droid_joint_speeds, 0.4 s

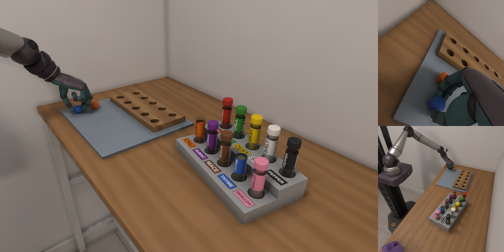R joints -91 65 -50 83 17 32 61, 437 460 34, 0 0 -100, 99 -10 0, 20, tips 15 30 124, 24 65 125, 6 65 125, -10 40 62, -21 40 56. Torso joints 684. Base. Camera 184 -438 435, 57 67 -48, 77 -64 2

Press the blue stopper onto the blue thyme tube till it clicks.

[0.00, -0.12, -0.02, 0.09, -0.03, -0.01, -0.07, 0.95, 0.003, 0.003, -0.001, -0.001, -0.003, 0.000, -0.002, -0.003, -0.001, 0.000, 0.002, -0.008, -0.001, -0.001, -0.006, 0.000, 0.000, 0.000, 0.000]
